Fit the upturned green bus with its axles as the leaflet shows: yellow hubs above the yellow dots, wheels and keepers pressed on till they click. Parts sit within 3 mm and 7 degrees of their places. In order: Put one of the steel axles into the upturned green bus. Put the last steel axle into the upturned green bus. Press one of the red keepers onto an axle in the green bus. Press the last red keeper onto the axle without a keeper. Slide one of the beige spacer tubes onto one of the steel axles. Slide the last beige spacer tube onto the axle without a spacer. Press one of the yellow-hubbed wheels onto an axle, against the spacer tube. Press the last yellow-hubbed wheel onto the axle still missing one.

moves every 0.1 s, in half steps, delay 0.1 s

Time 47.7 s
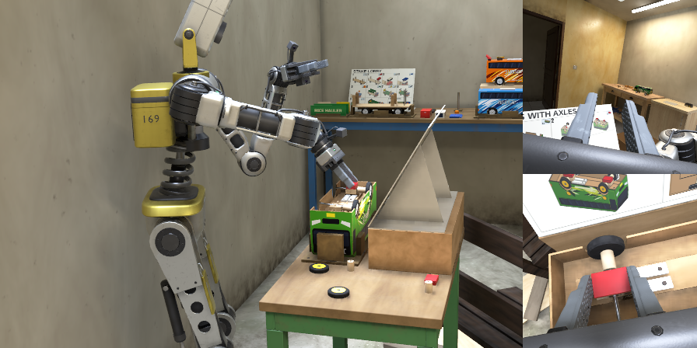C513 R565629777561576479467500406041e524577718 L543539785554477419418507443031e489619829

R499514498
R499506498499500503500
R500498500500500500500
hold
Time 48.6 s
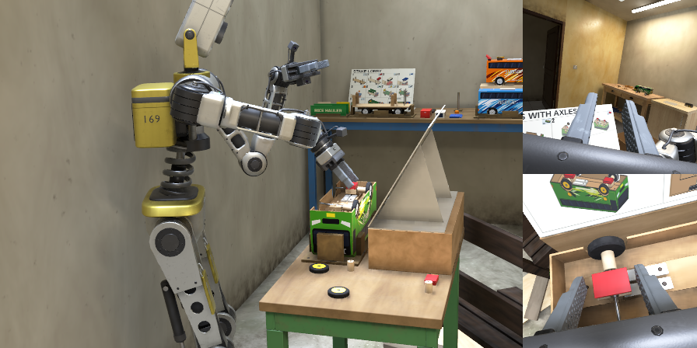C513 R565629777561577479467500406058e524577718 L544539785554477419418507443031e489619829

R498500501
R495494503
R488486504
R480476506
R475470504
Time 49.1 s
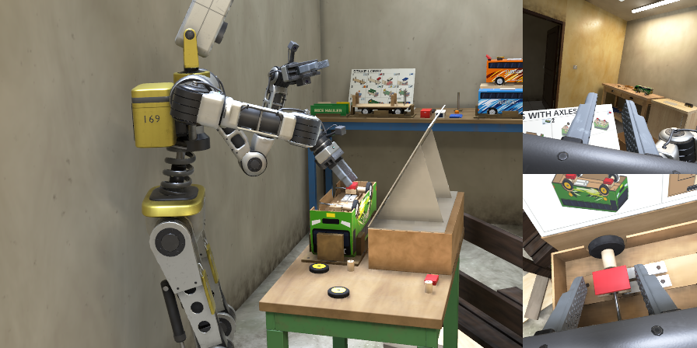C513 R563627778561577479467500406058e524576718 L544539786554477419418507443031e489619829

R481472485500498504500
R490480456499494510500e511480449
R493482420499488514500
R492482393500484521500
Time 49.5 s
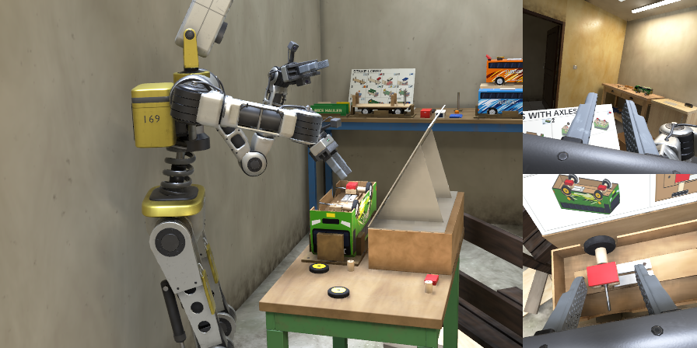C513 R559621772558579481471498404058e526572707 L544539786554477419418507443031e489619829

R490484380501482522500
R489490379500480521500
R492494379501480518500
R492496379502480517500
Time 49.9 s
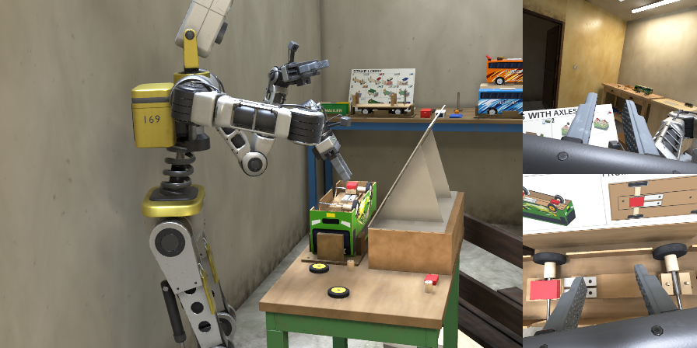C513 R557618745547587489486495401058e521568676 L544539785554477419418507443031e489619829

R492502379503480514500
R494508378502482512500
R496514379503482510500
R501518379504482507500
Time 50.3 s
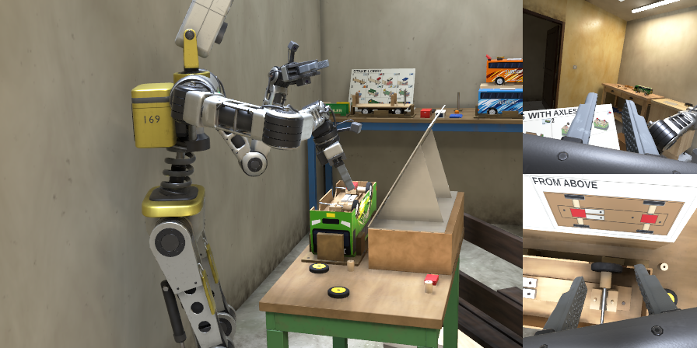C513 R556619718539592497501497400058e503565651 L544539785554477419418507443031e489619829

R506526381506482503500
R513536384508482498500
R524546392506484490500
R535554400507488483500
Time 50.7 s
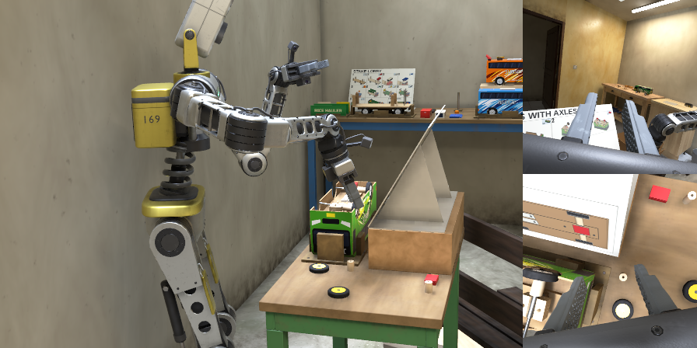C513 R558625692538592508515502401058e484564639 L544539785554477419418507443031e489619829

R549562410507490476500
R563568423506494469500
R577572440503498464500
R585570456502500462500
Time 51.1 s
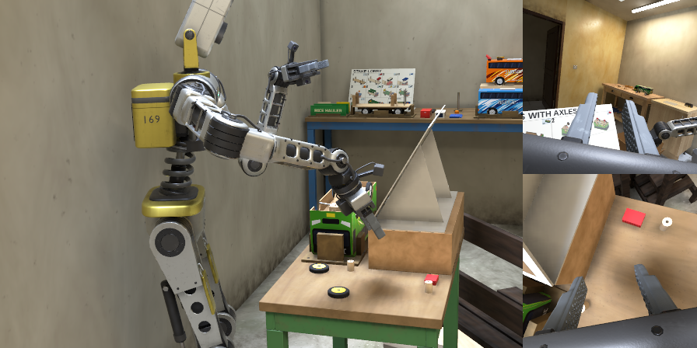C513 R570639673555582515521503402058e480568638 L544539785554477419418507443031e489619829

R581562473503504467500
R568548484502504474500
R546530493500504484500
R524514498501502493500
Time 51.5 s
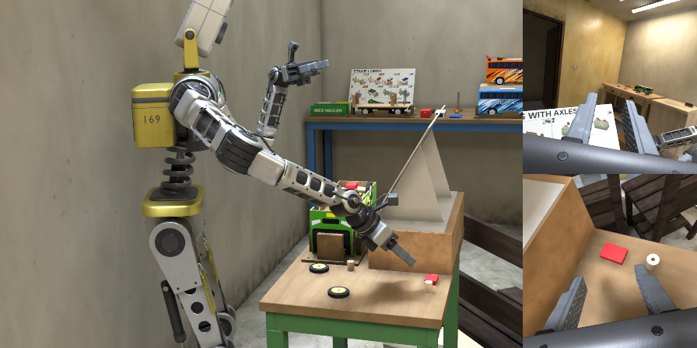C513 R586652667572568514520500402058e487578644 L544539785554477419418507443031e489619829

R510506501
hold
hold
hold
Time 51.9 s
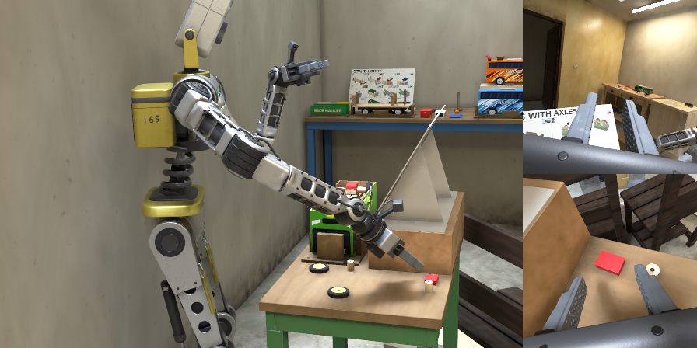C513 R588653667573567514519500402058e488578645 L544539785554477419418507443031e489619829

hold
hold
R514516504500500500496
R529532507
R537538510e555502539
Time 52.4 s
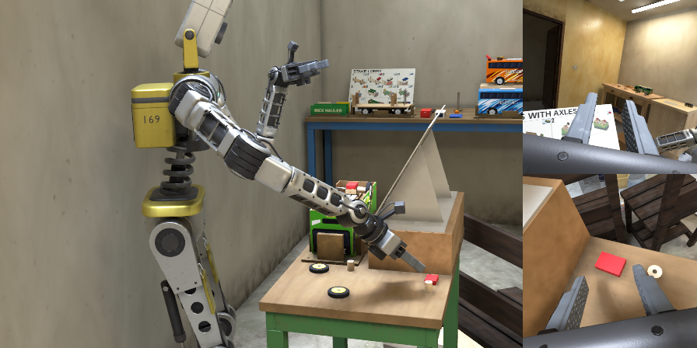C513 R591656668573567514519500402054e492580648 L544539785554477419418507443031e489619829

R536536508501502502500
R537530505
R529522503499500498500
R518510499
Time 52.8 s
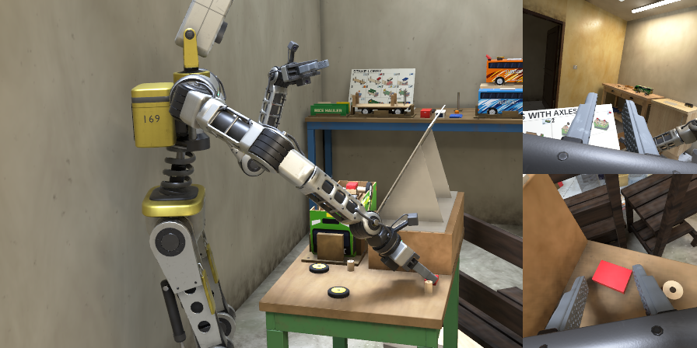C513 R599663670573567514519501402054e504578656 L544539786554477419418507443031e489619829

R504508498
hold
hold
hold
hold
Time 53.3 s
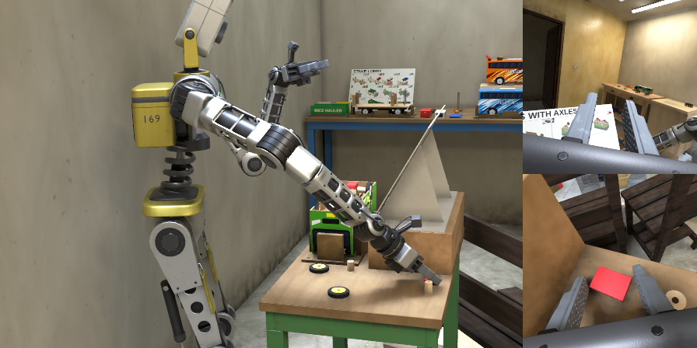C513 R600664669573566514519500402054e508577660 L544539785554477419418507443031e489619829

R500500500500500500460
R500500500500500500460
R500500500500500500490
R500500500500500500490
R498500501500500500490
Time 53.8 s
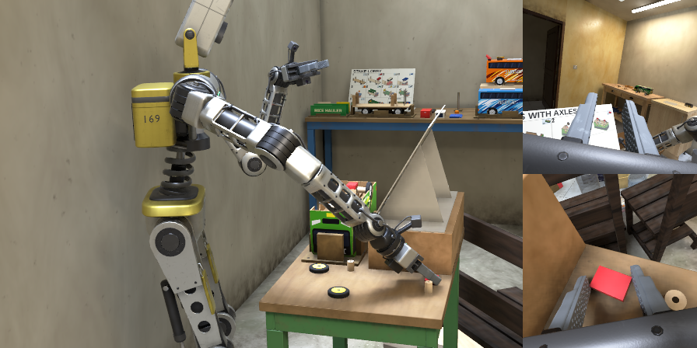C513 R600664669573566514519500402049e508577660 L544539785554477419418507443031e489619829

R491496500501500502500
R483490498
R469486494
R454490491e427526449
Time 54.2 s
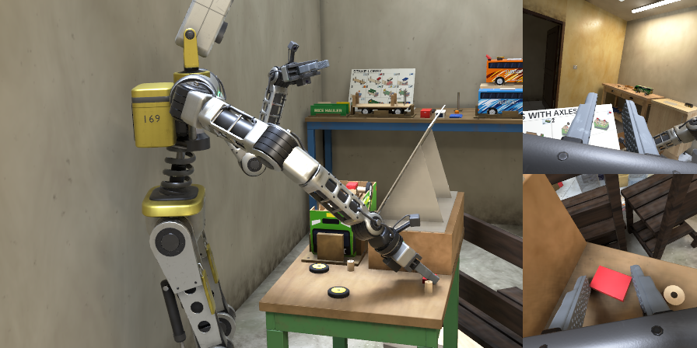C513 R597662669573567514519501402049e501579654 L544539786554477419418507443031e489619829

R449488486e432516455
R448492492e439510462
R442506490
R447514490
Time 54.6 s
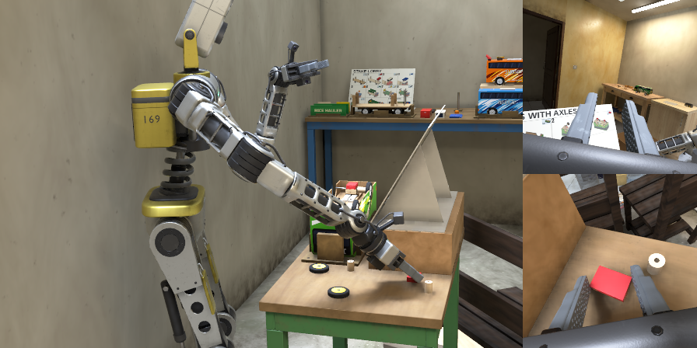C513 R585661667573567514519501402049e487582645 L544539786554477419418507443031e489619829

R468514495
R487512498
hold
R498502501
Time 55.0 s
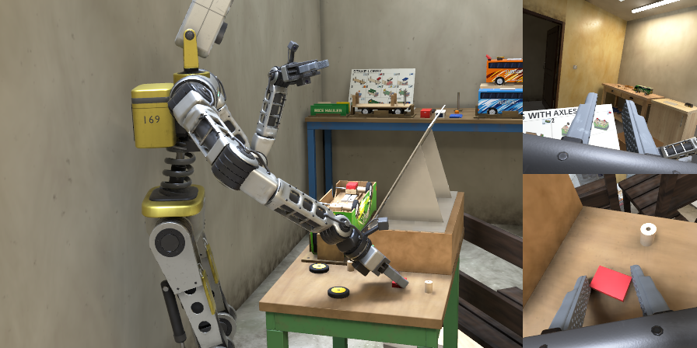C513 R579664665573567514519501402049e483584644 L544539786554477419418507443031e489619829

hold
hold
R500500500499500498513
hold
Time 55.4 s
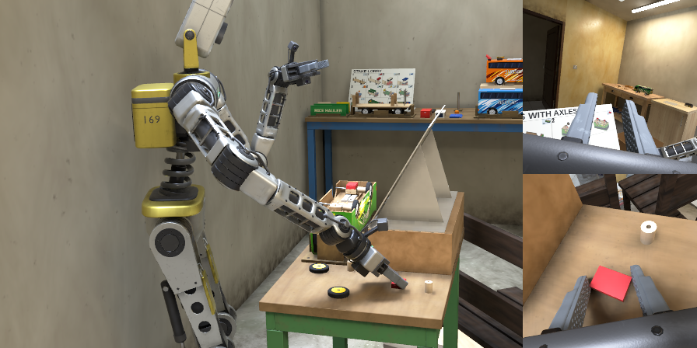C513 R579664665573567514519501402052e482585644 L544539786554477419418507443031e489619829

hold
hold
R503500501499506503500
R502500499498518508500
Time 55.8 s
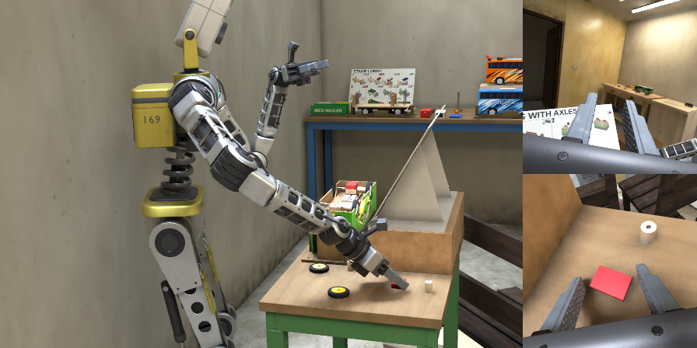C513 R579664665573567514518500402062e482585644 L544539785554477419418507443031e489619829

R502500499499536514500
R501500497502560524500
R500502496504570528500
R501504497504556520500
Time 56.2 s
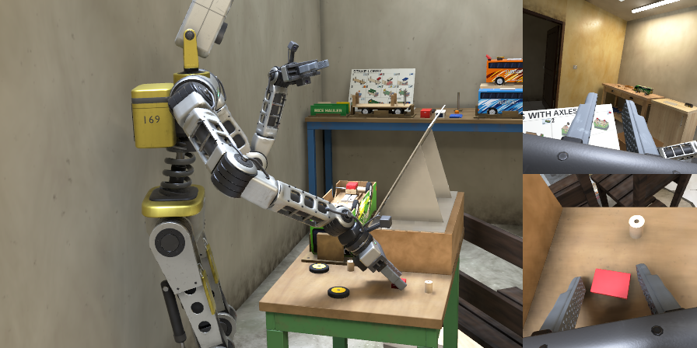C513 R579664665564576490484501401062e485591649 L544539785554477419418507443031e489619829

R501504497502536512500
R499502498501516506500
R500500500501504502500
hold
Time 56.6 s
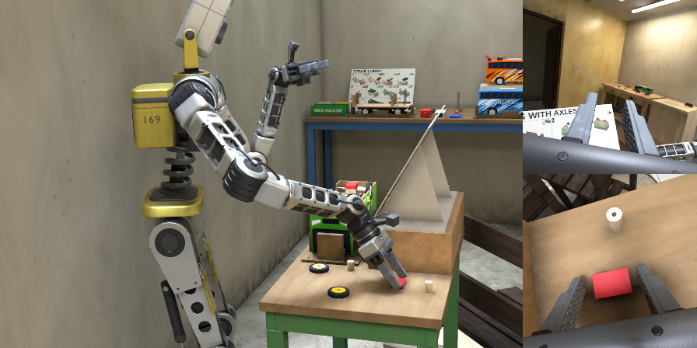C513 R579664665553582478462500408062e488593652 L544539785554477419418507443031e489619829

hold
R500500500500500500460
R500500500500500500460
R500500500500500500460
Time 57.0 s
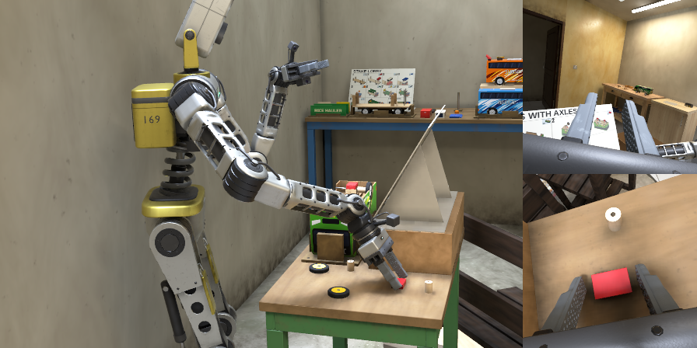C513 R579664665553582478461500408041e488593652 L544539785554477419418507443031e489619829

R500500500500500500490
R500496500500500500490
R500488500500500500490
R496476502502498504500
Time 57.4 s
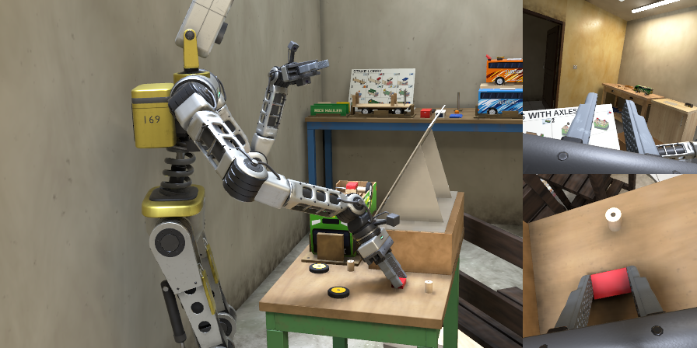C513 R579663665553582478461500408041e488592651 L544539785554477419418507443031e489619829

R486468508509492509500
R471458518520486516500
R452440533531478524500
R439424547533474528500
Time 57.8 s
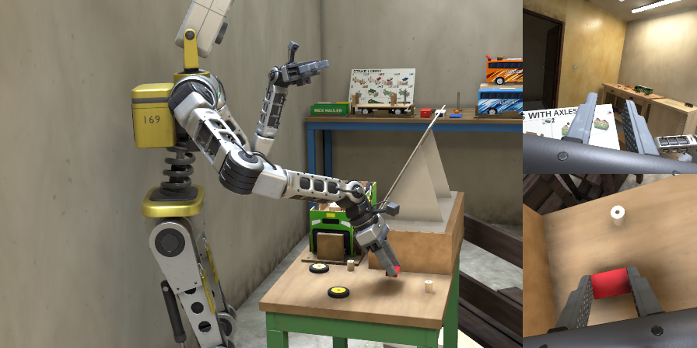C513 R573653669545589495470509405041e484584645 L544539785554477419418507443031e489619829

R434418558529476525500
R437418568524482519500
R441422577518486513500
R448426585510492506500
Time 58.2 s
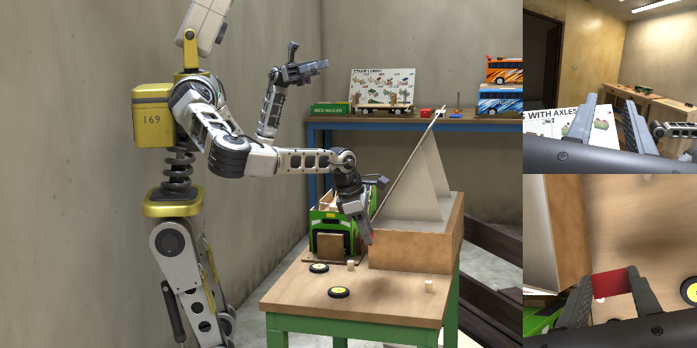C513 R559635683531594517482523404041e479575639 L544539785554477419418507443031e489619829

R454434591500498500500
R461444596492504493500
R471458602483510486500
R481472603477514483500
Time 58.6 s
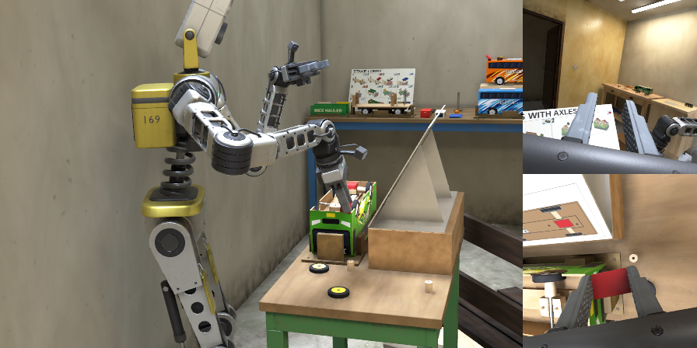C513 R550623704536593511481519404041e485577642 L544539785554477419418507443031e489619829

R491484605472516477500
R496496598471518475500
R499506582474518478500
R498510560482514483500
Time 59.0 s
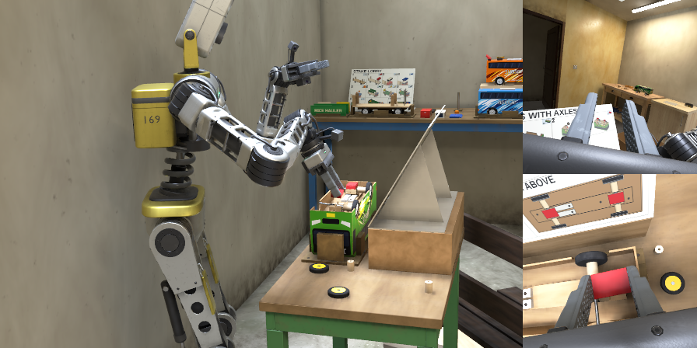C513 R548621725551585486470503405041e505589664 L544539786554477419418507443031e489619829

R498508535491506491500
R499506514496502497500
R498504505
hold
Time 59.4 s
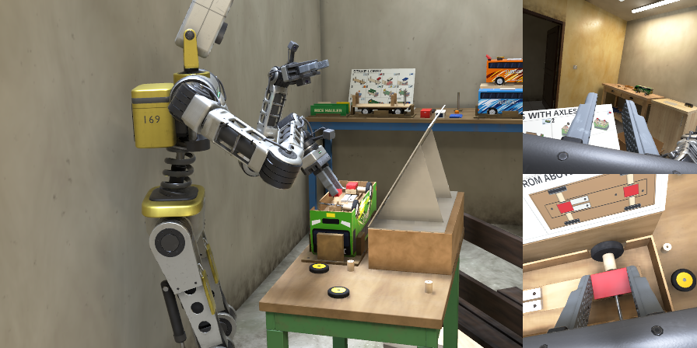C513 R548623730554582481467500406041e509591671 L544539785554477419418507443031e489619829

hold
hold
R503510496
R506520494
R505528497
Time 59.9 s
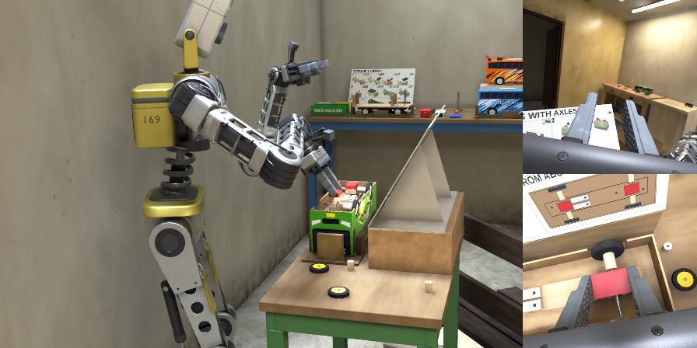C513 R548624730554582481467500406041e508592670 L544539786554477419418507443031e489619829

R502528499
R500520500502500499500
R500512500
hold
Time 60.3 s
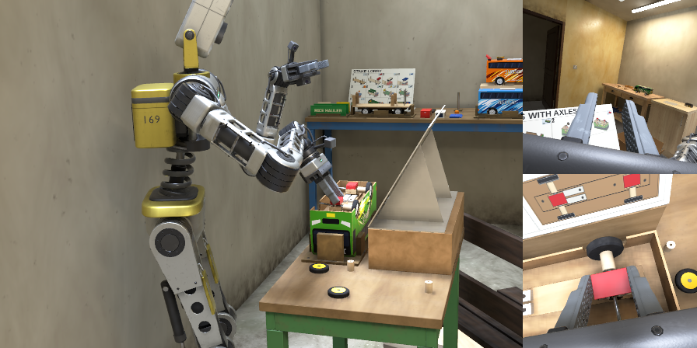C513 R549629730555582481467500406041e506593669 L544539786554477419418507443031e489619829

hold
R499508498499500503500
R499512498
R499516498500500504500
R496522497
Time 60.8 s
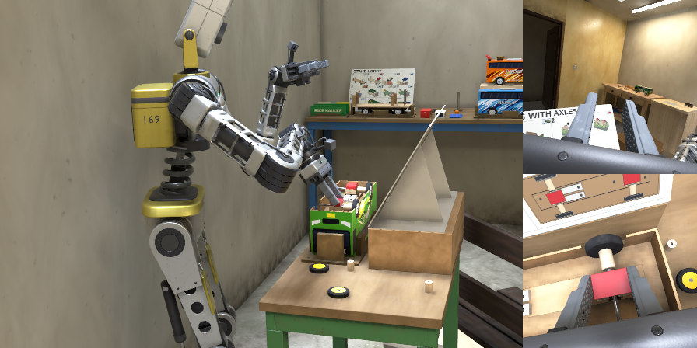C513 R549629730555582481467500406041e506593669 L543539786554477419418507443031e489619829

R496526497
R495528496499500507500
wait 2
R498522496
R498514496500500504500
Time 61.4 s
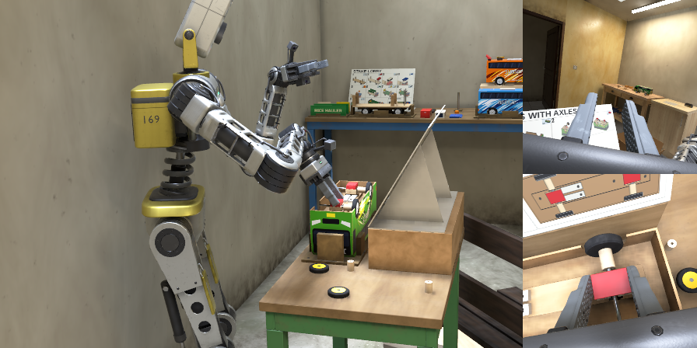C513 R549630730554582481467500406041e506593670 L543539786554477419418507443031e489619829

R499506498501500502500
R501500497
hold
R500498500500500500500
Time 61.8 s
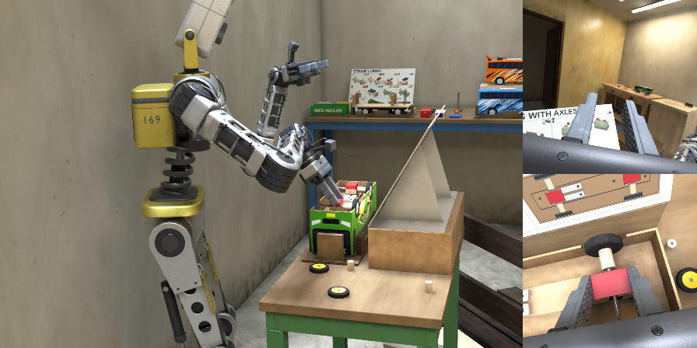C513 R549630730554582481467500406041e506593669 L544539786554477419418507443031e489619829

hold
R500498500
R500498500500500500517
hold
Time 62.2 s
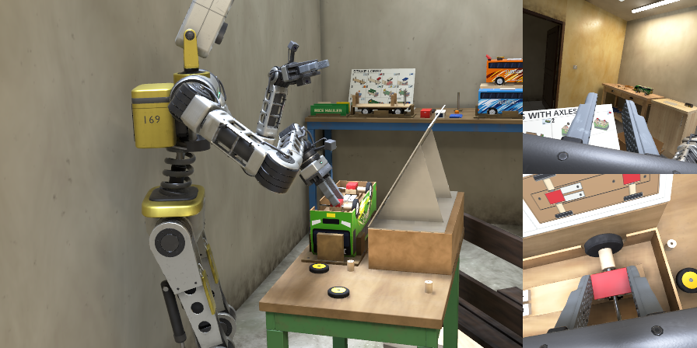C513 R549630730554582481467500406041e506593669 L544539785554477419418507443031e489619829

hold
hold
L502504499
R496494502 L508516498505502502500
R490486503 L515532494514506504500
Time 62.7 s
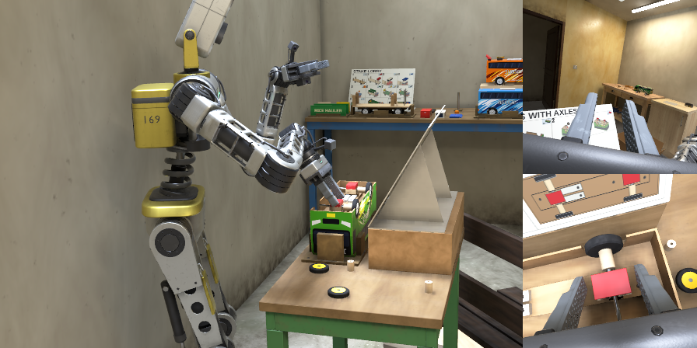C513 R549629730554582481467500406058e507593670 L544540785554478419418507443031e489619829

R483474507 L525560491532514508500
R478468505 L534584486547522511500
R483472482495494503500 L541596487556526511500e532460551
R493480449491486505500 L541602487560528511500e541452542
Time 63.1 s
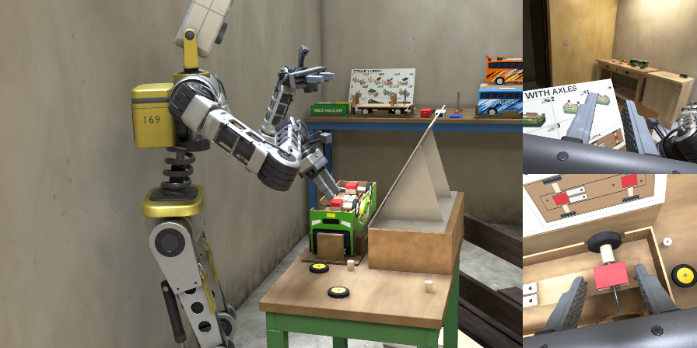C513 R545624731555582481467500406058e508592670 L549552783546499411412513454031e491616837

R497488413488476507500 L539604488560530511500e545450533
R493496390484464509500 L539604493558530510500e547450520
R489516388489454508500 L541602496557530508500e548450508
R487540400498450508500 L541602496554530507500e547450495
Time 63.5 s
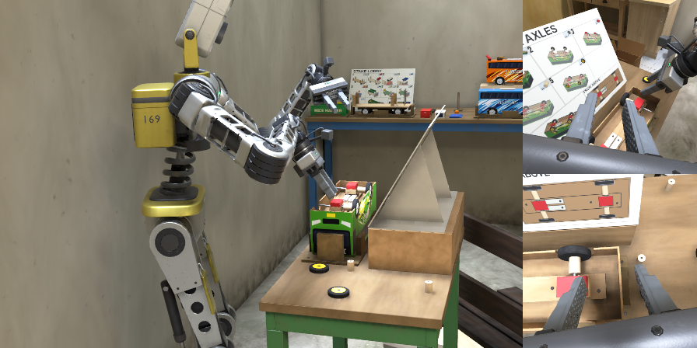C513 R544621710554583485490489401058e491579646 L559578780520547414403520488031e503602844

R493568424508452502500 L542602498550528509500e543454483
R504590448519456497500 L543602500548526508500
R507594467518466495500 L545602499546526509500
R508586477513478495500 L545602499543524509500
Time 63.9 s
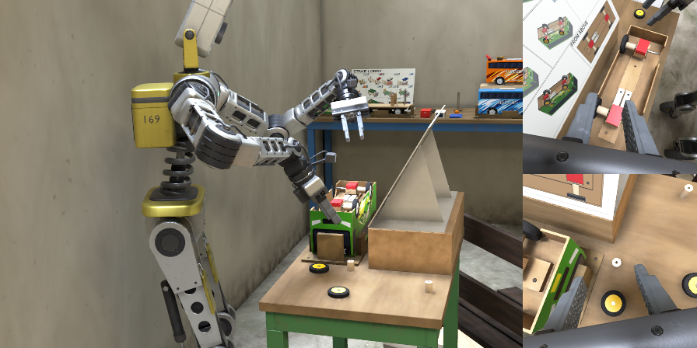C513 R543638695554583510524496403058e471569635 L569601780499577436402513517031e513592839

R507560487508488498500 L540590499536518508500
R503530494 L531572499526514506500
R504510498 L520546499515508503500
L510526497509502500500
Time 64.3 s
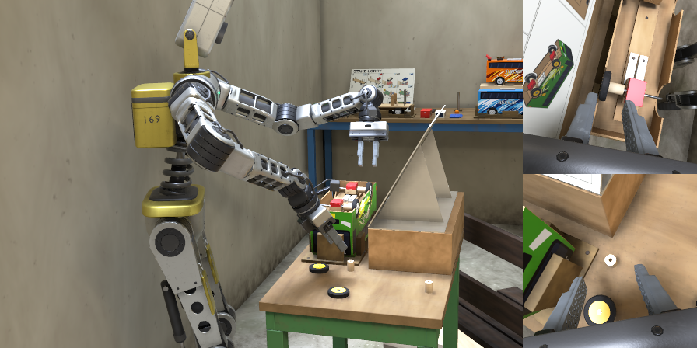C513 R544649692554582518532500405058e470571635 L576619779486590458405500533031e519584829

hold
L500502500
hold
hold
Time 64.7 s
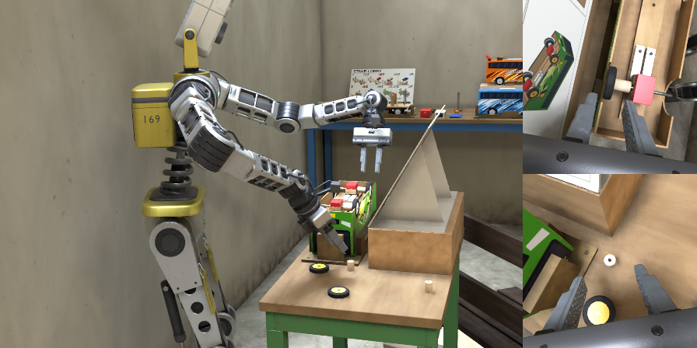C513 R545649692554582518532500405058e470571636 L577621779486591461406500533031e519584828

R509518504500500500476 L499514489499500503500
R523538508 L498530479501502506500
R531552511 L496540475501502506500
R535554511 L493540479502500504500
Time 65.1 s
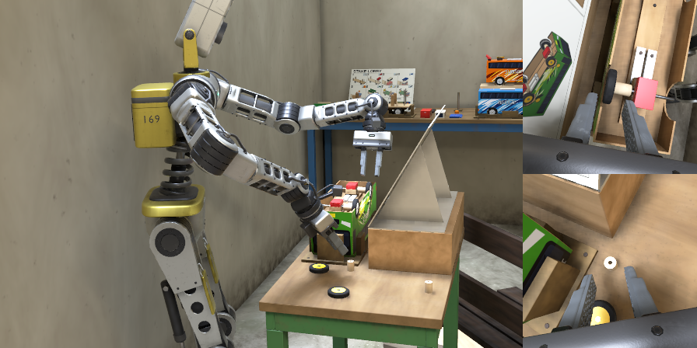C513 R548654694554582518532500405034e475577638 L577625776483590461406497534031e520585824

R525538509 L492530486501500502500
R514520504 L496516493
R504508500 L498506496
hold
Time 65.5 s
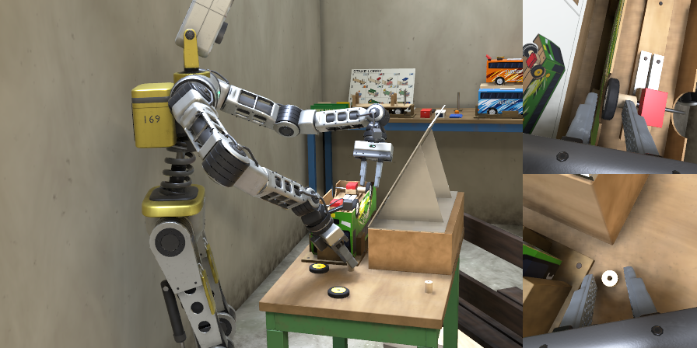C513 R553662695554582518532500405034e478581641 L576631774482590461406496534031e519586823

hold
hold
R500500500500500500466 L500500500500500500469
hold
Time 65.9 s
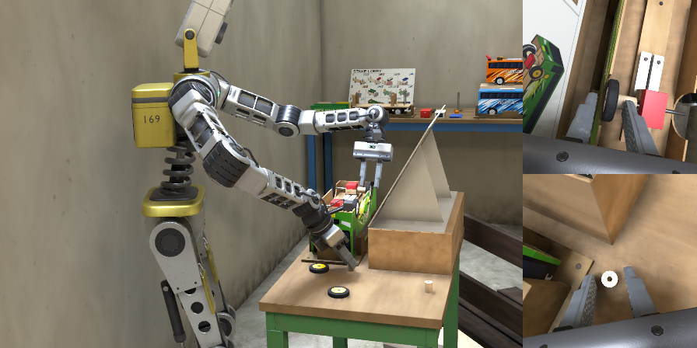C513 R553662695554582518532500405022e478581641 L576631773482590461406496534016e519586823

hold
hold
R500494500
R500486500
R500472500500502500500
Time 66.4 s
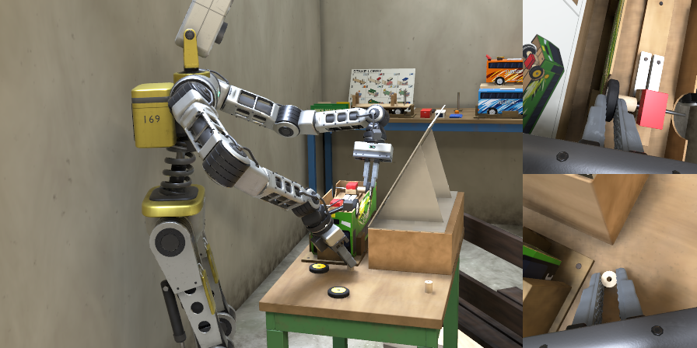C513 R552661695554582518532500405017e478580641 L576631773482590461406496534011e519586823

R500458500
R501434502505506502500
R501406506513514502500
R501394511520528503500 L498498501500498500500
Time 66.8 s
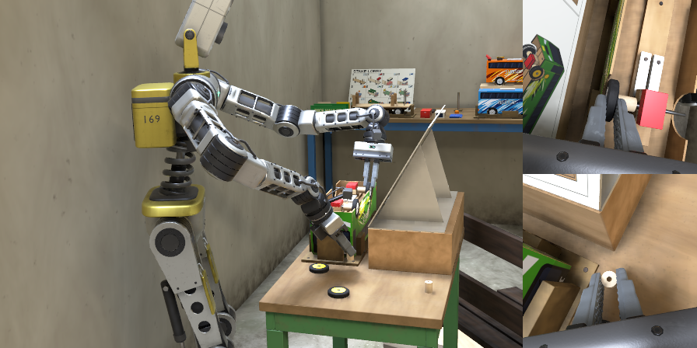C513 R553649695554582518528503404017e476574638 L576631773482590461406496534011e519586823

R503396519530542504500 L498498501499498498500
R505410527540552506500 L498498501
R505426534545560508500
R504442541548566506500
